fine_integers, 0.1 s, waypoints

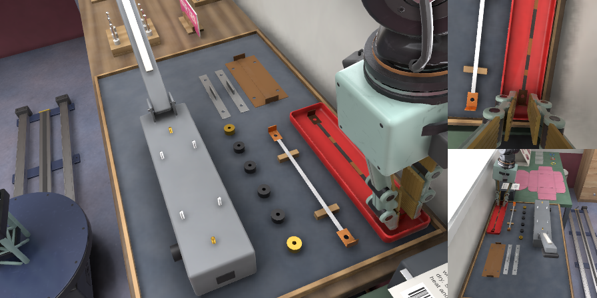R 832 -587 821, 19 0 -98, 98 1 19, 21. Camera 562 -781 1245, 16 67 -72, 94 -34 -11
83245,-58681,82054,21131,21289,1957,2128

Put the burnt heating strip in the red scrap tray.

83245,-58685,82134,21209,21329,1889,2292
